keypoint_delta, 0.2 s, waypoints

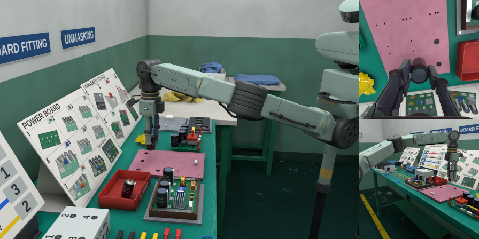R -97 428 1065, 0 100 0, -28 0 -96, 33. Base. Camera 543, 0 32 95, 100 -1 0

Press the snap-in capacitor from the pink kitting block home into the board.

R515486450499500467503500534 B500500500
